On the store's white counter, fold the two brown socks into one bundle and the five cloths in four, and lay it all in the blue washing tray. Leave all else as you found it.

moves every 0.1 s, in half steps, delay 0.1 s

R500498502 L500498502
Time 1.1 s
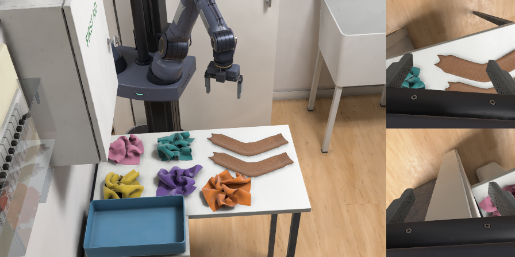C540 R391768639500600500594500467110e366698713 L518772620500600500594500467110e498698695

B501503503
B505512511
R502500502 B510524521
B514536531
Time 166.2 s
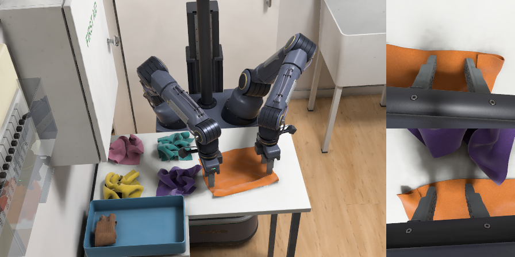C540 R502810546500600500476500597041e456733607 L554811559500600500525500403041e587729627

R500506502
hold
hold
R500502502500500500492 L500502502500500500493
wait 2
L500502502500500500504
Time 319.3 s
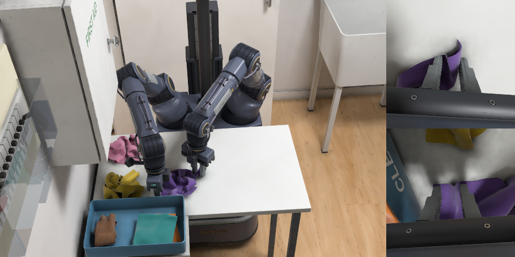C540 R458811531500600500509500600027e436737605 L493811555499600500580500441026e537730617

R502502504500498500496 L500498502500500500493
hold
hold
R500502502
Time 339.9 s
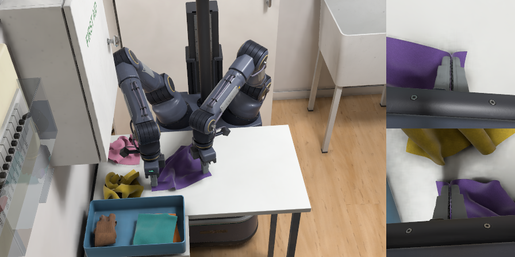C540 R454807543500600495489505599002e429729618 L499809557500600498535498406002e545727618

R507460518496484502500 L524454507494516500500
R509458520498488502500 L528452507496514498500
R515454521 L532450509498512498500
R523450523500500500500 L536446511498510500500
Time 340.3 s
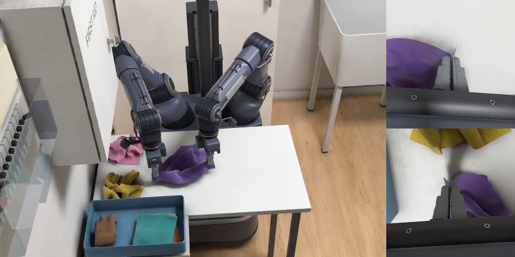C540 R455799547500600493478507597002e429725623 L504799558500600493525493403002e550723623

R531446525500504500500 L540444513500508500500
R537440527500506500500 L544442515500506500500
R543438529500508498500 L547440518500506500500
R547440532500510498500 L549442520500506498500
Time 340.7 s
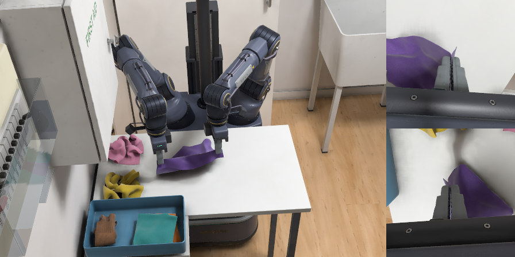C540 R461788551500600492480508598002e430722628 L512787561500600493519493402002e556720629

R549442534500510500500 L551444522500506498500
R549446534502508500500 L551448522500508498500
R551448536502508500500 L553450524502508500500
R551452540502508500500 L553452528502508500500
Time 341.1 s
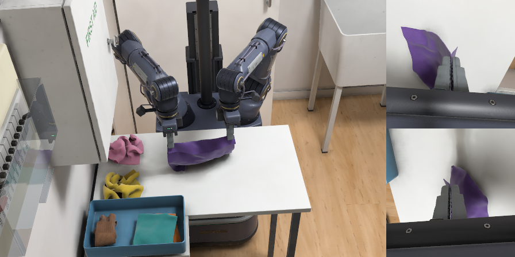C540 R471776558500600492487508599002e433720631 L523775565500600492514492401002e563717636

R553452544504508498500 L557452532504508498500
R556452548504508498500 L559452534504508498500
R558456550506508500500 L559454536506508500500
R556462550506508500500 L557462538506508500500
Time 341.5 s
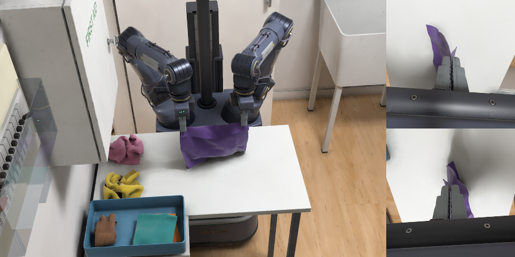C540 R483765567500600494493506600002e437718633 L535765571500600495508495400002e569716644

R552470550506506500500 L555470538506506498500
R546480550508504500500 L549480540506504498500
R544488550508502498500 L545488544508502500500
R540494551508500498500 L541494545508500500500
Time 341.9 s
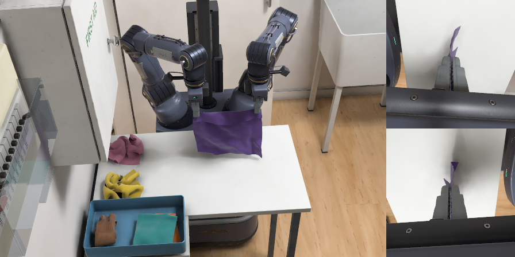C540 R494759577500600499498501600002e442717633 L546759579500600499503499400002e574715651

R536496551508500500500 L536496549508500500500
R534498551508500500500 L534496553508500500500
R532498551508500500500 L532498553508500500500
R528498549508500500500 L528498549508500498500
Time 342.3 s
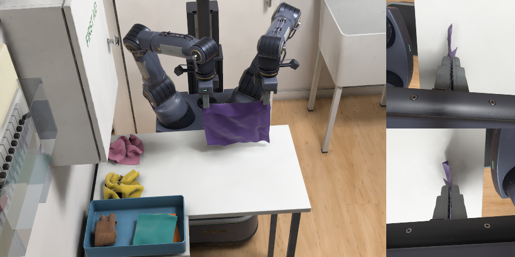C540 R502758588500600504498496600002e444717634 L555758589499600505503505400002e579715659

R523498541508500500500 L525498543508500498500
R519498535 L519498535506500500500
R509498520 L509498522
R504498510502500498500
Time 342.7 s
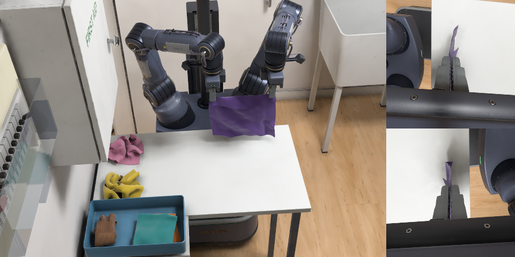C540 R508758596500600509498491600002e446716635 L560758598499600510503510401002e581715666

L500498502
hold
R498498502
hold
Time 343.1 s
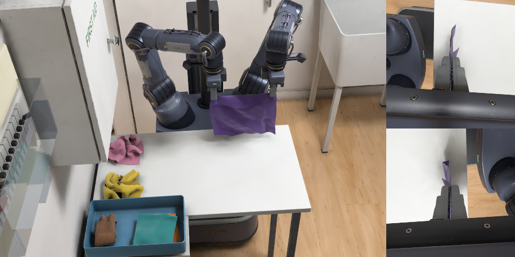C540 R509758597500599510498490599002e446716635 L561758598499599510503510401002e581715666

R496498502 L498498502
R494500502 L496498502
hold
hold
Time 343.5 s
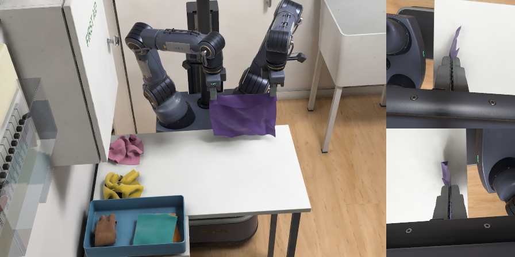C540 R508758597500599510498490599002e445716635 L561758598499600510503510401002e581715666

R500498502
hold
hold
hold
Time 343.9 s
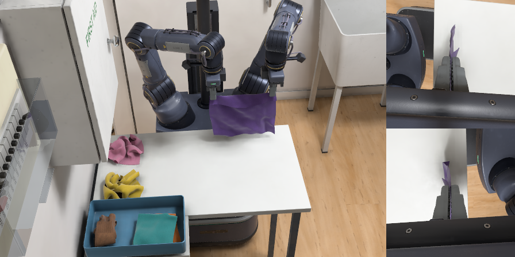C540 R508758597500599510498490599002e445716635 L560757598499600510503510401002e581715666

hold
hold
hold
hold
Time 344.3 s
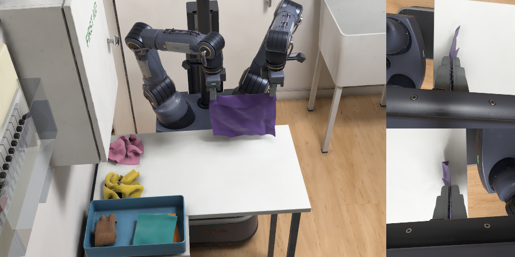C540 R508758597500599510498490599002e445716635 L560757598499600510503510401002e581715666

hold
hold
hold
hold
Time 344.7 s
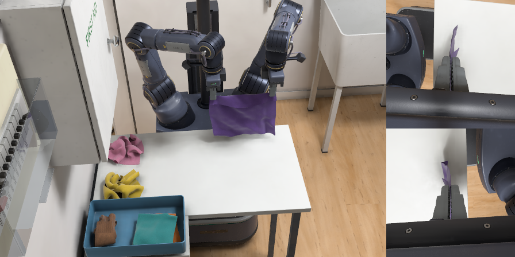C540 R508758597500599510498490599002e445716635 L560757598499600510503510401002e581715666

hold
hold
hold
hold
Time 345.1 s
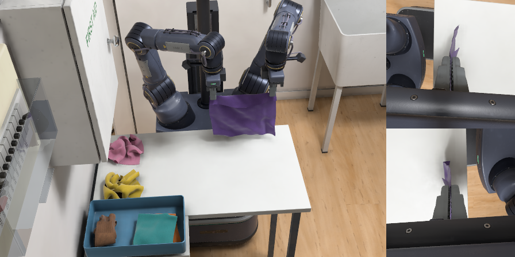C540 R508758597500599510498490599002e445716635 L560757598499600510503510401002e581715666

hold
hold
hold
hold
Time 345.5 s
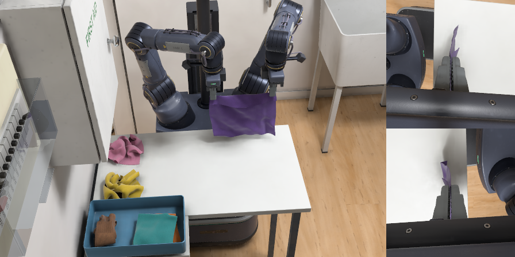C540 R508758597500599510498490599002e445716635 L560757598499600510503510401002e581715666

hold
hold
hold
hold
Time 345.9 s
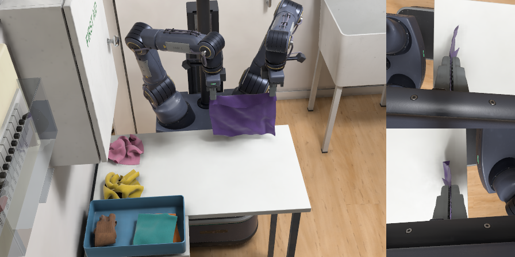C540 R508758597500599510498490599002e445716635 L560757598499600510503510401002e581715666

hold
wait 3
R498500502
R498506500 L500506500
R498514496 L500514496
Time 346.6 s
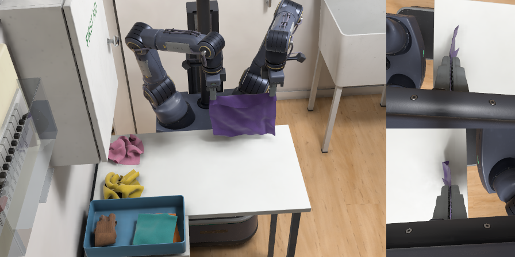C540 R508758597500599510498490599002e445716635 L560758598499600510503510401002e581715666

R498520492 L500520492
R498522488 L500522488
R499528478 L501526480
R499532468 L499532470
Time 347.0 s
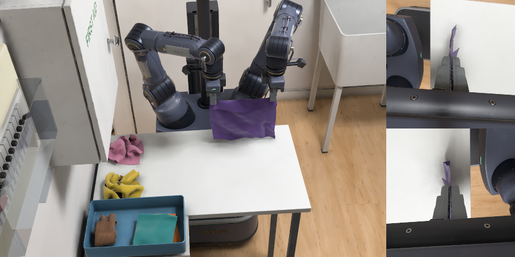C540 R508762595500599510498490599002e445716634 L561762596499599510503510401002e581715665

R499534458 L499536458
R500538454 L500538454
R499538456498500500500 L501538456
R499538458 L499536458498502500500
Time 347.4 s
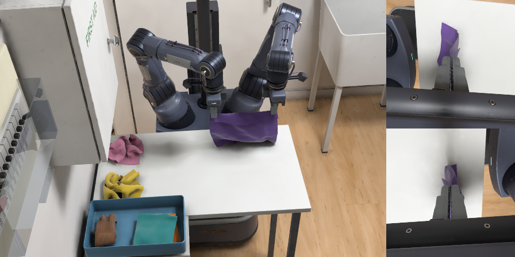C540 R508771585500599510498490599002e447718629 L561770587499599510503510401002e579715658

R499536460498500500500 L499536460496502500500
R499538460496500500500 L499538460496500500500
R501540460494500500500 L499540460496500500500
R501540460 L501538460494500500500
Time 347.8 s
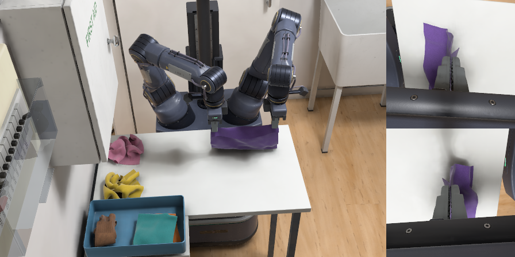C540 R508779576500600508498492600002e449721624 L561779577499600509503509400002e577716650

R499538458494500500500 L501540458494500500500
R499540458492500500500 L499540458492500500500
R499540458492500500500 L499540458492500500500
R501540458490500500500 L501540458490500500500
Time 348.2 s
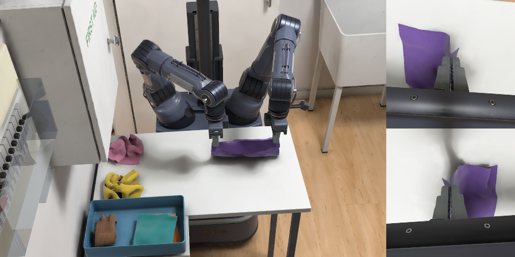C540 R508788567500600504498496600002e451724619 L561788568499600504503504400002e576717643

R500540454488500500500 L502540454488500500500
R499538456488500500500 L499536456488500500500
R500536450484500499500 L500536450484500499500
R500534446482500499500e503518478 L500534446482500499500
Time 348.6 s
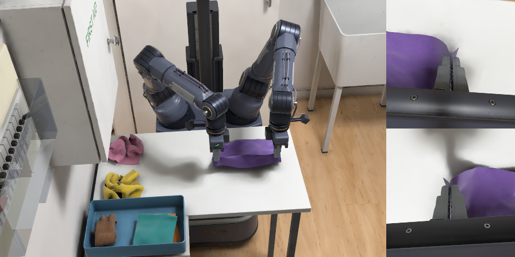C540 R509797556500600496498504600002e453727614 L562797558500600496503496400002e575720636

R500532454482500499500 L500530454482500499500
R501530464486500500500 L499530464484500499500e491506484
R501530482 L501530482
R498530496 L498530496
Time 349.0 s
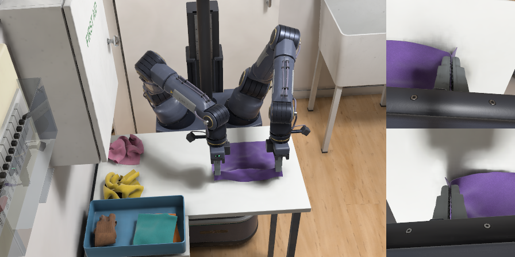C540 R509804547500599485497515599002e454730611 L562804548500599485503485401002e574722632

R498526504500500498500 L500526504502500500500
R500522506 L500520506
R500512504 L498512504
hold
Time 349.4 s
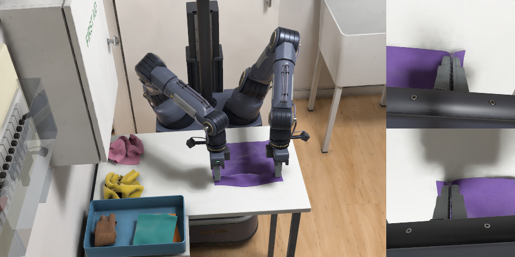C540 R509810547501599485497515599002e455731609 L562809549500599486503486401002e573723629

hold
L500498502
R500498502502500500510 L500498502500500500510
R500500498506500500507 L500498498504500500507
R500500494510500500516 L498500494510500500516
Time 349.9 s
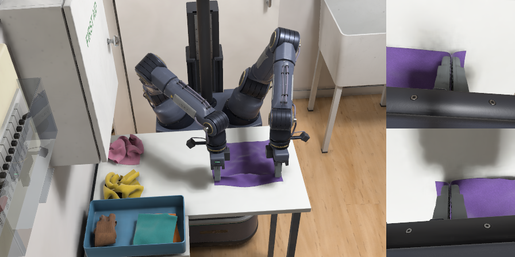C540 R509810547501599487498513599002e455732609 L562809549500599486503486401003e573723629

R498500490510500500500 L498500492512500500500
R498500490510500500516 L498500490512500500516
R498500492510500500500 L500498490508500500500
R498498490506500500512 L500500490506500498519
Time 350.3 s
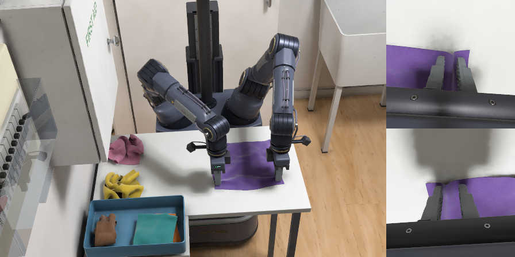C540 R509810545500600494497506600028e456735605 L562810546499600495503495400024e572725624

R498498492504500500500 L500498494504500498500
R498496494504500500500 L498496496504500500500
R500488500504500500500 L498486498
R500476504502500500505 L500476502502500500505
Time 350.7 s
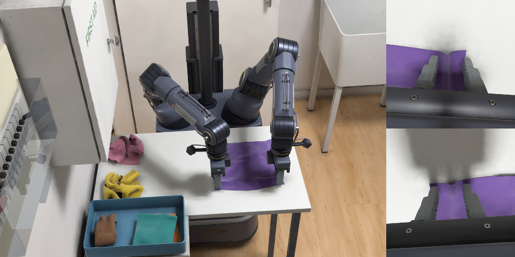C540 R509810543500600498497502600035e458738603 L562809544500600498503498400036e571727621

R500468506502500500500 L500468506502500500500
R498464510 L500464510502500500500
R497470522 L499470522
R497476536 L499474536
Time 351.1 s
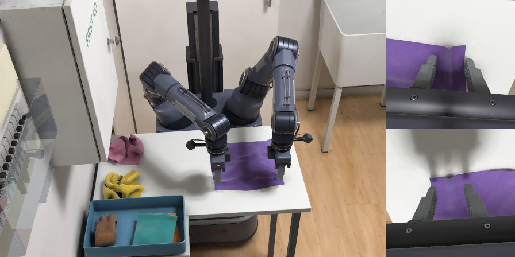C540 R509803544500600500497500600040e458737604 L562803546500600499503499400041e571727622

R498480552 L498480552
R498482560 L498484560
R498484562 L498486562
R496488552 L496488552
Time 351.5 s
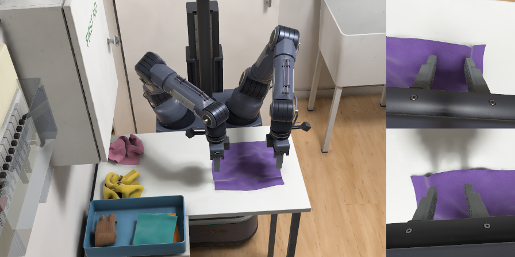C540 R509799555500600499497501600040e454731610 L562799557500600499503499400041e573722631

R497494530 L497492530
hold
hold
hold
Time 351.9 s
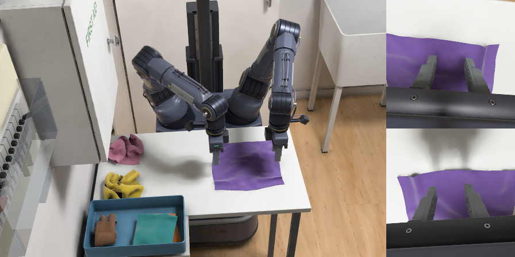C540 R508798560500600499497501600040e452727614 L562798562500600499503499400041e575719637

R500520508500502500500 L500520512
R499540516500504500500 L501540520500498500500
R497548516500506500500 L503548520
R498542514 L501542516500498500500
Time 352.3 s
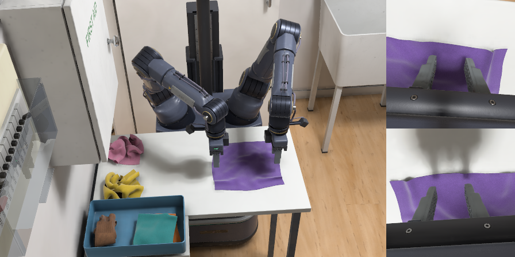C540 R508804562500600500499500600040e452728614 L562804564500600500504500400041e575719637

R500530510500502500500 L500530512
R500518506 L500518508
R500510504 L500510504
R498508504 L500508504
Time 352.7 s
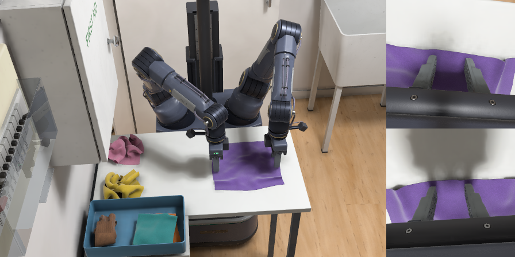C540 R508810564500600500501500600040e452728613 L562810566500600500504500400041e576720637

R498506504 L498506502
R498504502 L498504502
hold
hold
R500502502500500500494 L498500502500500500493
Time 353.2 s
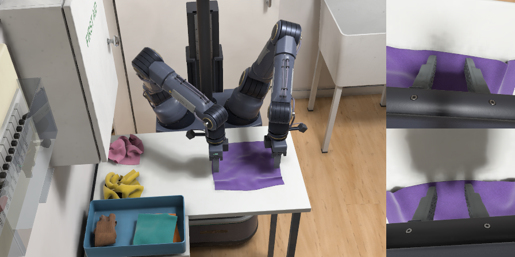C540 R508811564500600500501500600040e452728613 L562811566500600500504500400041e576720637

hold
hold
L500500502500500500504
hold
hold
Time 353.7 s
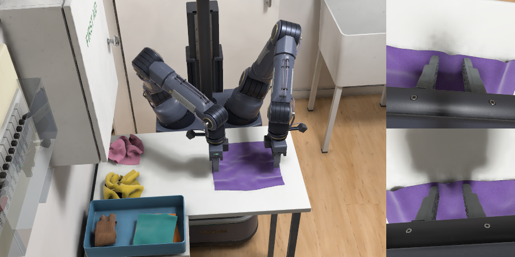C540 R508811564500600500501500600035e452728613 L562811566500600500504500400034e575720637

R500502502500500500496 L500500502500500500496
hold
hold
hold
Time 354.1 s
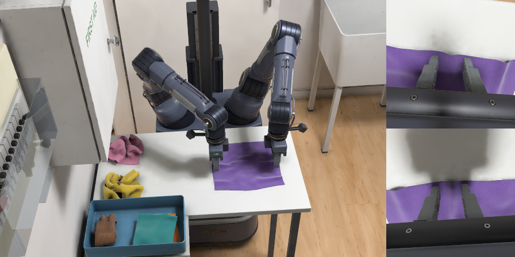C540 R508811564500600500501500600031e452728613 L562811566500600500504500400035e576720636

hold
hold
R498502502500500500495 L498500502500500500496
hold
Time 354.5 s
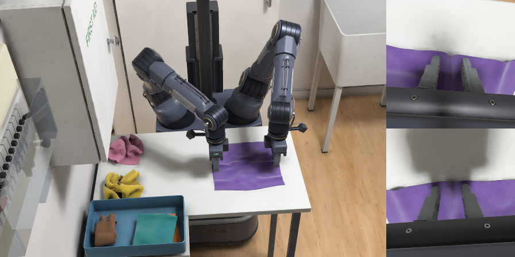C540 R508811564500600500501500600031e452728613 L562811566500600500504500400027e576720637

hold
hold
hold
hold
R500502502500500500496 L500500502500500500495
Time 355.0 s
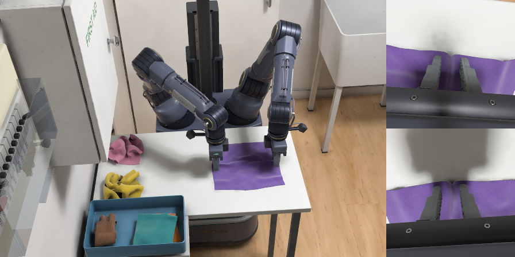C540 R508811564500600500501500600026e452728613 L562811566500600500504500400027e576720636

hold
hold
hold
hold
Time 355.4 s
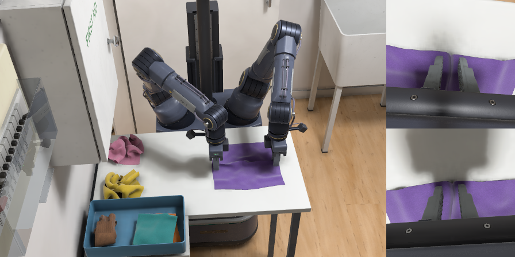C540 R508811564500600500501500600022e452728613 L562811566500600500504500400022e576720636

hold
R498502502500500498495 L498500502500500500496
hold
hold
R500502502
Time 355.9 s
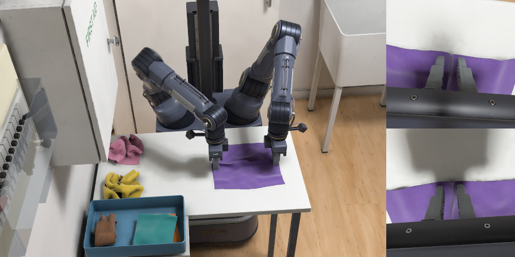C540 R508811564501600500501500600017e452728613 L562811566500600500504500400018e576720636

R500502502500500500496 L500500502500500500495
hold
R500502502500500500496 L500500500500500500496
hold
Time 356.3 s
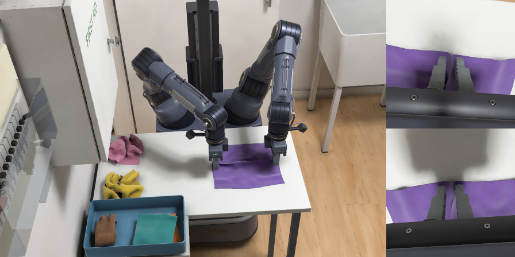C540 R508811564501600500501500600009e452728613 L562811566500600500504500400009e576720636

hold
R498502502500500500497 L500500502498500500497
hold
R498502502500500500504 L498500502500500500505
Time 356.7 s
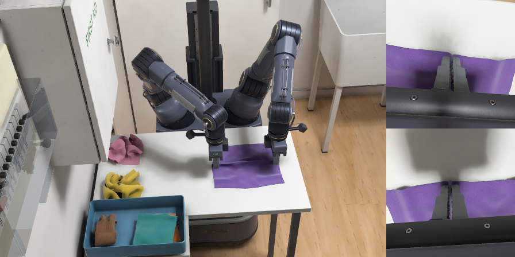C540 R508811564501600500501500600003e452728613 L562811566500600499504499400003e576720636

hold
R500502502500500500495 L498500502500500500495
hold
L500500502
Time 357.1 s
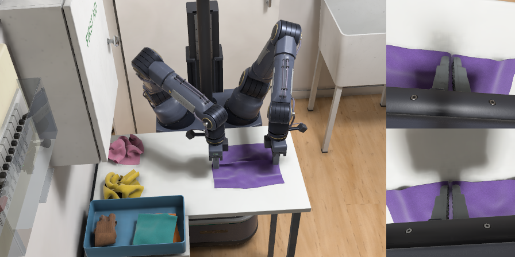C540 R508811564501600500501500600005e452728613 L562811566500600500504500400006e576720636

hold
hold
hold
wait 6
R498486502 L498486498500502500500
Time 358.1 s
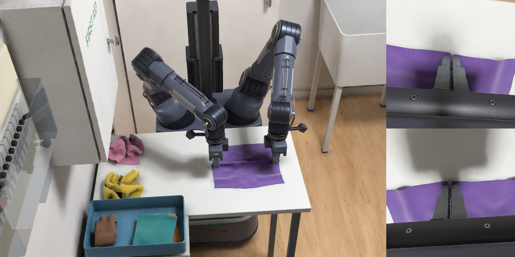C540 R508811564501600500501500600002e452728613 L562811566500600500504500400002e576720637

R496470500 L496470494500504500500
R496458500 L494456490500506500500
R494454502 L494452486500508500500
R494450500500504500500 L493450478500512500500
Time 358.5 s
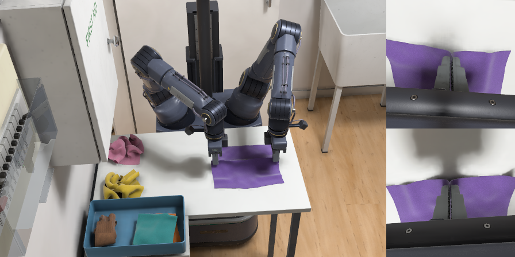C540 R508805564501600500501500600002e451727614 L562804564499600500501500400002e575720637

R490446498500510500500 L489446470500514500500
R486442496500516500500 L483444461500518500500
R484444493500520500500 L479444457498520500500
R484446491500522502500 L478448453498520500500
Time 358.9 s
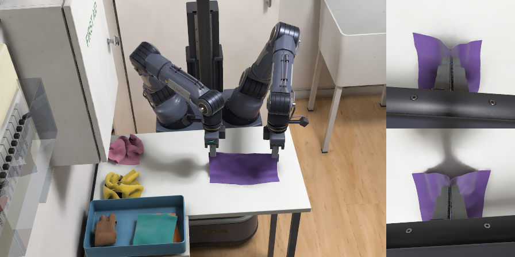C540 R506793563501600500510500600002e450725617 L559793557499600500489500401002e574720634

R484454491500522502500 L477454455500520498500
R482464491500522500500 L477462455500520498500
R482470489500520500500 L473470455500520500500
R482476489500520500500 L471476455498518500500
